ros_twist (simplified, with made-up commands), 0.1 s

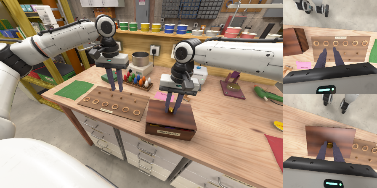R 475 64 115, 0 0 -100, -22 97 0, 25. L 444 334 163, 0 0 -100, -30 95 0, 28. Base. Camera 145 40 465, 68 36 -64, 47 -88 0

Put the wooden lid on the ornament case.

right_twist: {linear: {x: -0.009, y: -0.001, z: -0.027}, angular: {x: 0.00, y: 0.00, z: 0.00}}
right_gripper: {position: 0.000}
left_twist: {linear: {x: 0.000, y: 0.000, z: 0.000}, angular: {x: 0.00, y: 0.00, z: 0.00}}
left_gripper: {position: 0.028}
cmd_vel: {linear: {x: 0.000, y: 0.000}, angular: {z: 0.00}}
